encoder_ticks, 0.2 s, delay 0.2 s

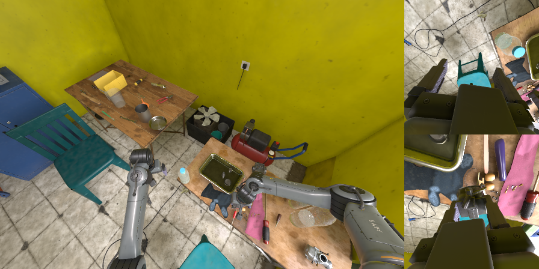R joints 35 46 -80 93 -55 -36 145, 330 -250 817, 0 0 -100, -41 -91 0, 53. L joints 21 -4 -11 80 2 -102 9, 544 150 975, 0 0 -100, 0 -100 0, 94. Torso joints 603. Base. Camera 230 -18 1725, 55 -14 -82, -25 -97 0
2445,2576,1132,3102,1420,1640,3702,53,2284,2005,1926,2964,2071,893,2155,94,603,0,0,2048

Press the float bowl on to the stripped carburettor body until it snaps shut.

2443,2580,1132,3106,1422,1639,3702,39,2282,2005,1923,2965,2072,893,2157,94,603,28,28,2129
